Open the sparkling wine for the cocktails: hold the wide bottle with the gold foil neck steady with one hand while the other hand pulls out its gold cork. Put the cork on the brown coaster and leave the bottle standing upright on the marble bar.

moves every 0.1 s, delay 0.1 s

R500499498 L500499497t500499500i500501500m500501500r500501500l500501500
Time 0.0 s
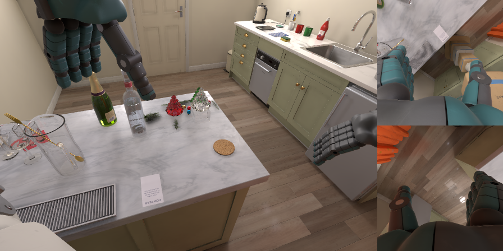C541 R628619344500600500411500546156t500404681i543593684m514593684r486593684l457593684e602582270 L459547343501600500589500454156t500597680i543407683m514407683r486407683l457407683e402470281

L498498499t500494500i500506500m500506500r500506500l500506500
R500498498 L496497503t500488500i500512500m500512500r500512500l500512500
L494496505t500488500i500512500m500512500r500512500l500512500
L494495506t500489500i500511500m500511500r500511500l500511500
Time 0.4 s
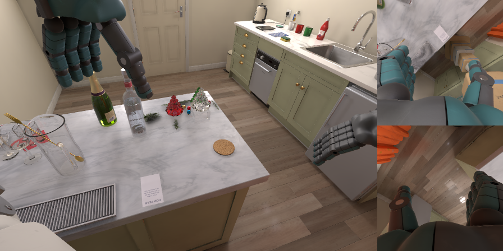C541 R628619344500600500411500546156t500404681i543593684m514593684r486593684l457593684e601582270 L458547345501600500589500454149t500589681i543415684m514415684r486415684l457415684e401471282

L496496503t500490499i500511500m500511500r500511500l500511500
L498497499t500490500i500511500m500511500r500511500l500511500
Lt500490500i500511500m500511500r500511500l500511500
Lt500490500i500511500m500511500r500511500l500511500
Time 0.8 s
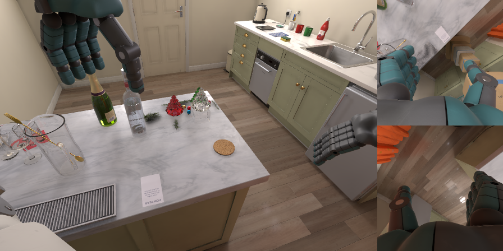C541 R628619344500600500411500546156t500404681i543593684m514593684r486593684l457593684e602582270 L456546346501600500589499454124t500578681i543428684m514428684r486428684l457428684e401471282

Lt500490500i500511500m500511500r500511500l500511500
Lt500490500i500511500m500511500r500511500l500511500
Lt500490500i500511500m500511500r500511500l500511500
L499497496t500490500i500511500m500511500r500511500l500511500
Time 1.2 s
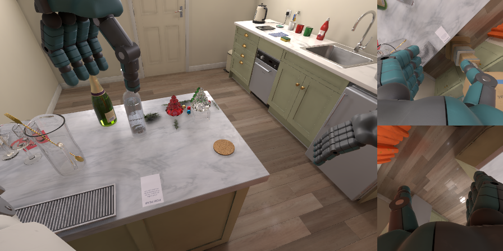C541 R628619344500600500411500546156t500404681i543593684m514593684r486593684l457593684e602582270 L456546347500600500589500454101t500568681i543441684m514441684r486441684l457441684e401471283

Lt500490500i500511500m500511500r500511500l500511500
Lt500490500i500512500m500512500r500512500l500512500
Lt500490500i500511500m500511500r500511500l500511500
Lt500489500i500505500m500505500r500505500l500505500
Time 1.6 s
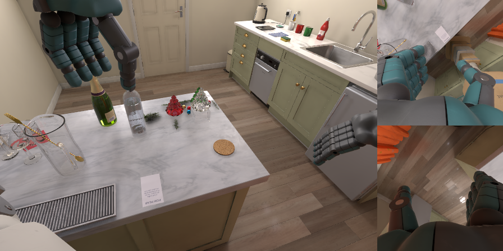C541 R628619344500600500411500546156t500404681i543593684m514593684r486593684l457593684e602582270 L456546346501600500589500454078t500558681i543454684m514454684r486454684l457454684e401471282

Lt500489500i500504500m500504500r500504500l500504500
Lt500494500i500501500m500501500r500501500l500501500
L499498498501499500500t500496499i500505499m500505499r500505499l500505499
L499496501502498499500t500499500i500501500m500501500r500501500l500501500
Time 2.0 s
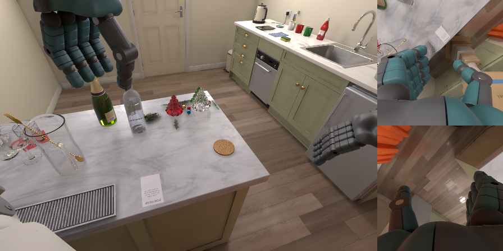C541 R628619344500600500411500546156t500404681i543593684m514593684r486593684l457593684e602582270 L456546346500600500589500454065t500549681i543458684m514458684r486458684l457458684e401471282

L497492507503495498500t500499500i500501500m500501500r500501500l500501500
L495488514505492498500t500489498i500504499m500504499r500504499l500504499
L493486519507489496500t500499500i500499500m500499500r500499500l500499500
L491482524508486495500t500498500i500501500m500501500r500501500l500501500
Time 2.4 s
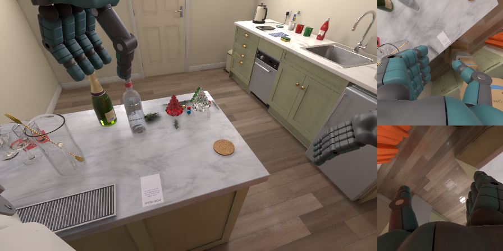C541 R628619344500600500411500546156t500404681i543593684m514593684r486593684l457593684e602582270 L455542352503600506593499462058t500545680i543461683m514461683r486461683l457461683e398473283

L487479529509484493500t500500501i500498500m500498500r500498500l500498500
L484476533510480492500t500499500
L481474535511477490500i500499500m500499500r500499500l500499500
L477472539511474488500
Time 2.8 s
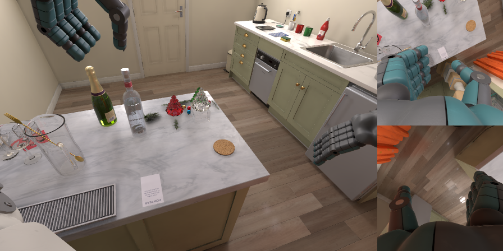C541 R628619344500600500411500546156t500404681i543593684m514593684r486593684l457593684e602582270 L449533367511597522599491489058t500544681i543460683m514460683r486460683l457460683e391480286

L472472541511471486500
L468473542510469484500
L464476542508468481500
L458479543507465479500
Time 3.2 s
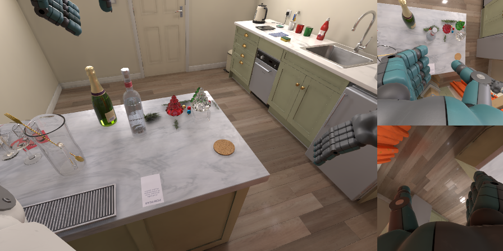C541 R629619344500600500411500546156t500404681i543593684m514593684r486593684l457593684e602582270 L436521387519589542590467530058t500544680i543460683m514460683r486460683l457460683e383492292

L455485543506463478500
L454492542504463476500e494530520
L454500540502463475500e496533523
L454509537500462474500e499534527
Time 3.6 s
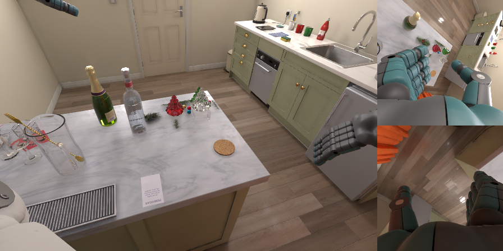C541 R629619344500600500411500546156t500404681i543593684m514593684r486593684l457593684e602582270 L414516410522578559536437569058t500544680i543460683m514460683r486460683l457460683e379509303

L458517535498463474500e503537528
L462525533496464474500e507539530
L468531531495466475500
L474537528493467476500
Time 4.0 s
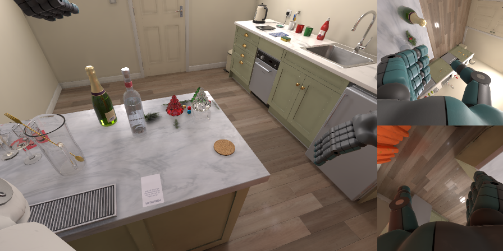C541 R629619344500600500411500546156t500404681i543593684m514593684r486593684l457593684e603582269 L398525425519574564477440576058t500544680i543460683m514460683r486460683l457460683e380520311

L481540525492469478500
L488542522491471480500
L494542518491473483500
L499541515492475485500
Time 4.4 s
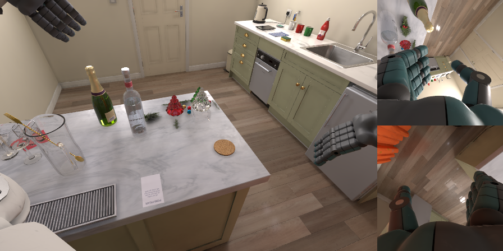C541 R629619344500600500411500546156t500404681i543593684m514593684r486593684l457593684e603582269 L390544437516577562428466561058t500544680i543460683m514460683r486460683l457460683e386532322

L503538512492478487500
L506535509492481488500
L508531506493484491500
L508526504494486493500
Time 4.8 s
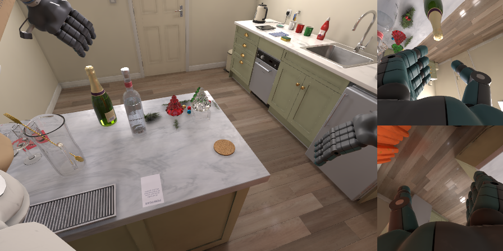C541 R629619343500600500411500546156t500404681i543593684m514593684r486593684l457593684e603582269 L391562443513582555407490537058t500544680i543460683m514460683r486460683l457460683e393540330

L507519501495489495500
L506513499497492496500
L504508498498495498500
L502503497499498499500
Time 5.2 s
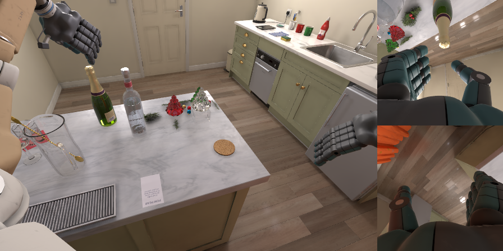C541 R629619343500600500411500546156t500404681i543593684m514593684r486593684l457593684e602582269 L393571445511585551403499522058t500544680i543460683m514460683r486460683l457460683e398544333

hold
hold
L492503497
L486511498
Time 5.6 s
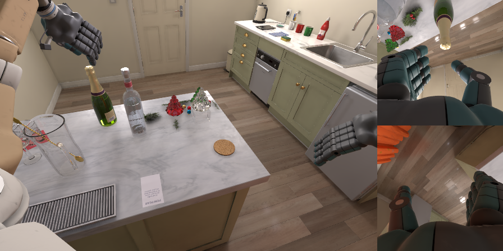C541 R629619343500600500411500546156t500404681i543593684m514593684r486593684l457593684e602582269 L393572445511586551402500522058t500544680i543460683m514460683r486460683l457460683e399545334

L489522497
L495531497
L499535496
L501534496t500497500i500503500m500503500r500503500l500503500
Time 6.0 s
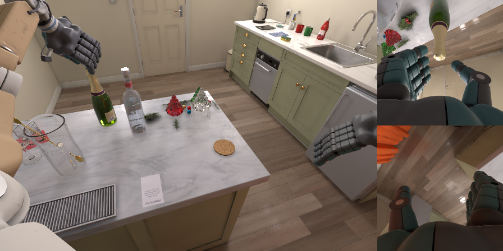C541 R629619343500600500411500546156t500404681i543593684m514593684r486593684l457593684e602582269 L389583445511586551402500522058t500544680i543460683m514460683r486460683l457460683e398548333

L502529496t500492500i500508500m500508500r500508500l500508500
L501523496t500488500i500512500m500512500r500512500l500512500
L501515496t500488500i500512500m500512500r500512500l500512500
L501510496t500488500i500512500m500512500r500512500l500512500
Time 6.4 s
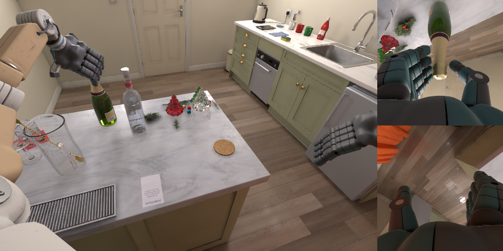C541 R629619343500600500411500546156t500404681i543593684m514593684r486593684l457593684e603582269 L389596445511586551402500521043t500537681i543468683m514468683r486468683l457468683e396555330

L500504496t500488500i500512500m500512500r500512500l500512500
Lt500488500i500505500m500505500r500505500l500505500
Lt500495500i500505500m500499500r500505500l500505500
Lt500495498i500502499m500502499r500502499l500502499
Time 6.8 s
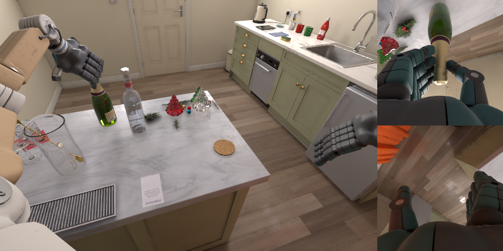C541 R629619343500600500411500546156t500404681i543593684m514593684r486593684l457593684e602582269 L389599445511585551402500521024t500528681i543478684m514477684r486478684l457478684e395557330

Lt500485494i500507498m500508498r500507498l500507498
Lt500476489i500511496m500512496r500511496l500511496
Lt500473488i500512496m500513496r500513496l500512496
Li500513495m500514495l500513495
Li500513496r500513496
hold
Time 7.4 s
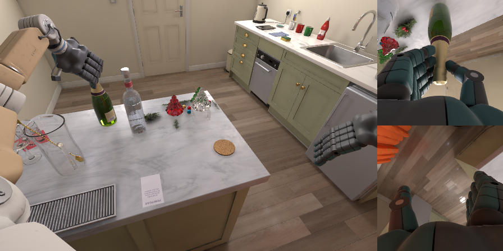C541 R629619343500600500411500546156t500404681i543593684m514593684r486593684l457593684e602582269 L389599445512586550402501522021t500526680i543479684m514479684r486479684l457479684e396556330

Rt500502500i500498500m500498500r500498500l500498500 L501496497l500512496
Rt500508500i500492500m500492500r500492500l500492500 L501488497
Rt500511500i500488500m500488500r500488500l500488500 L501478497
Rt500511500i500489500m500489500r500489500l500489500 L503465499
Rt500510499i500489500m500489500r500489500l500489500 L509454499502499501500
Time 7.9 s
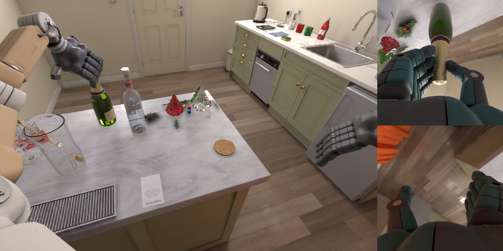C541 R629619343500600500411500546150t500410681i543586684m514586684r486586684l457586684e603582268 L389597445512586550402501521021t500526680i543479684m514479684r486479684l457479684e397555330

R500499496501503502500t500509499i500489500m500489500r500489500l500489500 L523449503503498500500
R499500499502505505500t500509499i500491499m500491499r500491499l500491499 L534452509503497500500
R497500502503507507500t500505499i500497499m500497499r500497499l500497499 L541456512503497500500
R496500503503509508500t500504500i500498500m500498500r500498500l500498500 L542460512
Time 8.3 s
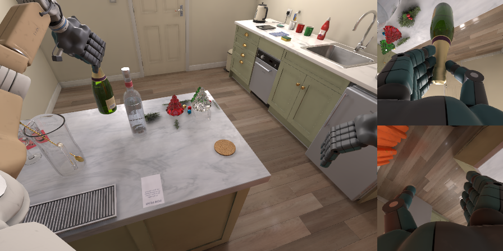C541 R629619343497600501413497550126t500421681i543573684m514573684r486573684l457573684e604582267 L398580449510585552402500519021t500526680i543479684m514479684r486479684l457479684e403549335

R493500503503510509500t500500499 L541459509503499500500
R492499503504511510500t500505501i500496501m500496501r500496501l500496501 L541459505503500500500
R493499501503512510500t500502500i500499500m500499500r500499500l500499500 L542458501504502500500
R495499501503511510500t500505501i500499500m500499500r500499500l500499500 L543459497503503500500
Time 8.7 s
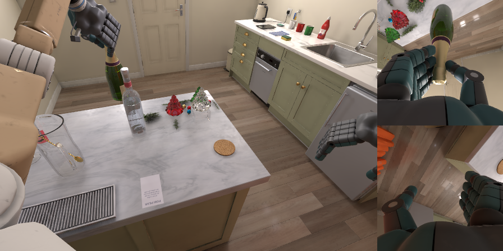C541 R625620345485599507423484562120t500424680i543571684m514571684r486571684l457571684e606581265 L416566455510584553402500518021t500526680i543479684m514479684r486479684l457479684e415543342

R494500502503511510500t500510501i500497500m500497500r500497500l500497500 L543462493503504499500
R494500502502511511500t500502500i500500499m500500499r500500499l500500499 L545464490503506499500
R493500502501511511500t500498500i500501500m500501500r500501500l500501500 L544467486502508500500
R494499503501512510500t500496499 L545470482502510500500
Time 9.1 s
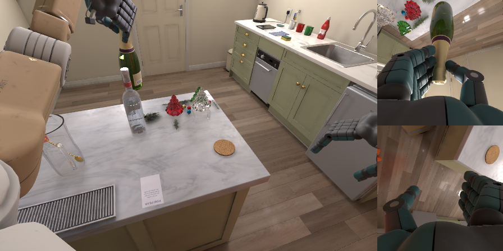C541 R622621348471595514439471573112t500431681i543568684m514568684r486568684l457568684e608580264 L435552455514583555403500524021t500526680i543479684m514479684r486479684l457479684e424539346

R494500502501512510500 L545474478502512499500
R493500502501511510500 L544478474501513499500
R493499502501511510500 L544482471501515500500
R494499502501511510500 L545487469500516500500
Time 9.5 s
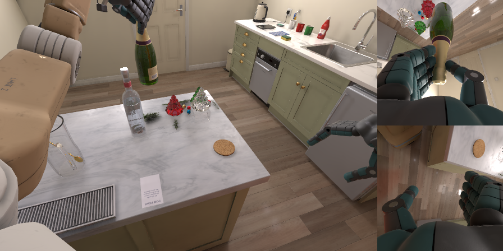C541 R619621350460589520458462583117t500427681i543570684m514570684r486570684l457570684e609581262 L455543447523582552409500540021t500526680i543479684m514479684r486479684l457479684e428539347

R494500502500511511500 L544492468500517500500
R494500503500511511500 L544495469500518499500
R494500503500511511500 L544499469500518499500
R493500503500511511500 L544502469500517500500
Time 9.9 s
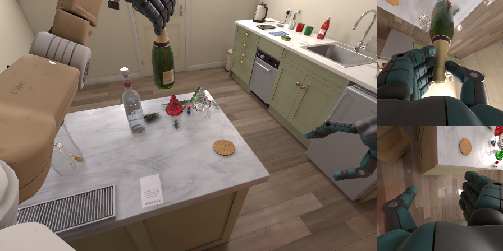C541 R616622353450582528479457588118t500427680i543570684m514570684r486570684l457570684e610582261 L475541435535582545422500562021t500526680i543479684m514479684r486479684l457479684e432543348

R493500503499511511500 L545505470500517500500
R493499503499510510500 L544507471500517500500
R493499503499510511500 L544509472499516500500
R493500504499510511500 L543509474499515500500
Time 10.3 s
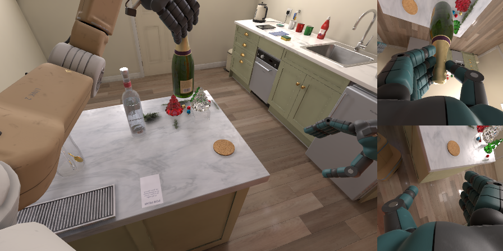C541 R613622356443574535501458591118t500427680i543570684m514570684r486570684l457570684e610584259 L495546424545583534440500580021t500526680i543479684m514479684r486479684l457479684e438549349

R493501504499510511500 L545510474500515500500
R492500504499510511500 L544511475501515500500
R492499504499510512500 L544513477500514500500
R491500504499510512500 L544513477500513501500
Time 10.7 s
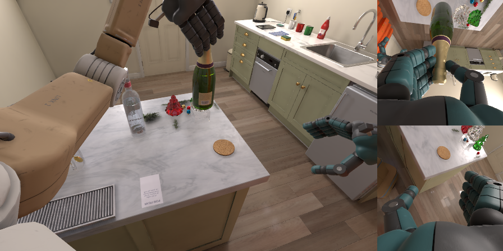C541 R610623360437564543522462590118t500427680i543570684m514570684r486570684l457570684e609587257 L514553414550584522459500591021t500526680i543479684m514479684r486479684l457479684e449555349

R491500505499510512500 L544514478500512501500
R491499505499509512500 L545514478501512500500
R491500505498509512500 L544514479501511500500
R489500505498509512500 L544514479501511500500
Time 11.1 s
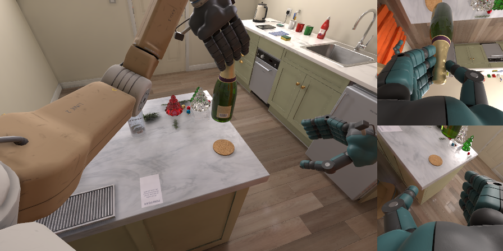C541 R606624363433553551542471586118t500427680i543570684m514570684r486570684l457570684e608590256 L534562405552584512478500597021t500526680i543479684m514479684r486479684l457479684e463560346

R488499505499508512500 L544514479500510500500
R488499506499508513500 L543515479500509500500
R488499507499508513500 L541514479501509500500
R487499506499508512500 L539512480501508500500
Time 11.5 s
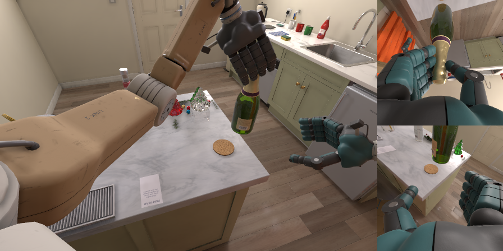C541 R601625367430542558557483580118t500427680i543570684m514570684r486570684l457570684e605594255 L555572397552585503493501600021t500526680i543479684m514479684r486479684l457479684e478564342

R486498505499507511500 L533509482501506500500
R487497505499506511500 L526507484501505500500
R489497504500504508500 L517503488501503499500
R490498502500503506500 L510500491501502499500
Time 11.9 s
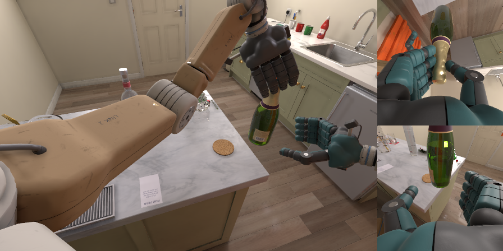C541 R596625371430530565567496574118t500427680i543570684m514570684r486570684l457570684e601598254 L571580390551586497504501600020t500526680i543479684m514479684r486479684l457479684e489564337

R493497500 L503497496
R496497499500501501500
L496493498
hold
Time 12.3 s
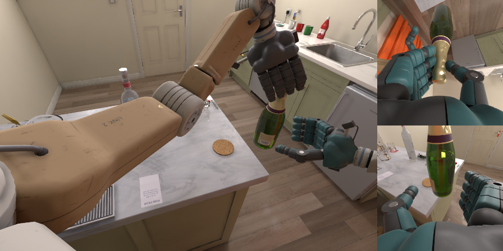C541 R594625373431526567569500572118t500427680i543570684m514570684r486570684l457570684e599599254 L575581388552586496506501600020t500526680i543479684m514479684r486479684l457479684e491564335

R496497499
R490496505501500499500
R483495512502500498500 L497494498501500499500
R476495518503500497500
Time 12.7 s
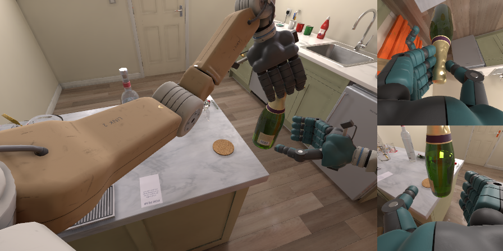C541 R593625374431526567570499572118t500427680i543570684m514570684r486570684l457570684e599599255 L574581388552586496506501600020t500526680i543479684m514479684r486479684l457479684e491565336

R473495521503500497500t500503500i500498500m500498500r500498500l500498500 L496494499
R474494519502500497500t500508500i500492500m500492500r500492500l500492500
R478494515t500512500i500489500m500489500r500489500l500489500
R484495510t500512500i500489500m500489500r500489500l500489500
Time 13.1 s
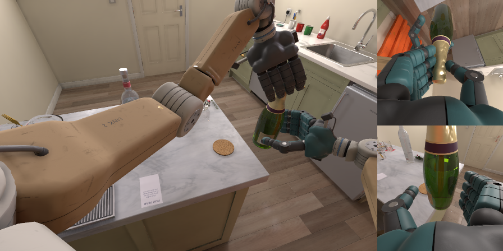C541 R583624384431526568569494572114t500428680i543568684m514568684r486568684l457568684e593597261 L575581388552585497506500600020t500526680i543479684m514479684r486479684l457479684e491565335

R489496505t500512500i500489500m500489500r500489500l500489500
R494496501t500512500i500489500m500489500r500489500l500489500
Rt500512500i500489500m500489500r500489500l500489500
Rt500512500i500489500m500489500r500489500l500503500
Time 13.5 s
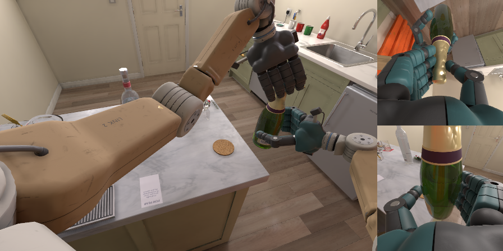C541 R579623388432526568569494572088t500441680i543555684m514555684r486555684l457555684e591594265 L574581388552585497506500600021t500526680i543479684m514479684r486479684l457479684e491565335

Rt500510500i500498500m500498500r500498500l500498500
Rt500521498i500494499m500494499r500495499l500495499
Rt500530495i500490499m500490499r500490499l500490499
hold
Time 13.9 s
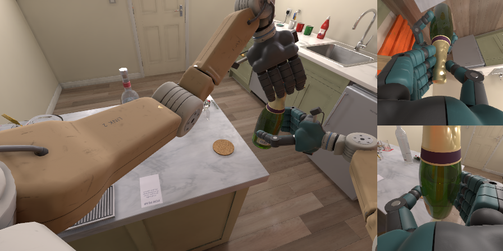C541 R579623388432526568569493572084t500443681i543553684m514553684r486553684l457553684e591595265 L574581388552585497506500600021t500526680i543479684m514479684r486479684l457479684e491565335

Rt500530495i500487499m500486499r500487499l500487499
R498497496500500501500
hold
hold
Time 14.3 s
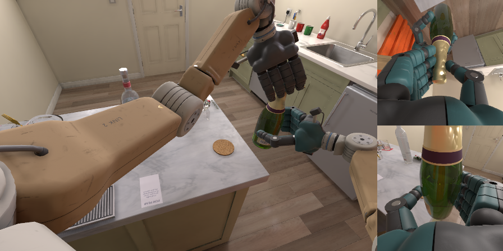C541 R579623388432526568569492572082t500445680i543552684m514552684r486552684l457553684e591595265 L575581388552585497506500600020t500526680i543479684m514479684r486479684l457479684e491565335

L498497497t500480492i500509497m500509497r500509497l500509497
Lt500493498i500503499m500503499r500503499l500503499
L498496498500500500500t500501500i500499500m500499500r500499500l500499500
R497494496 Lt500501500l500499500
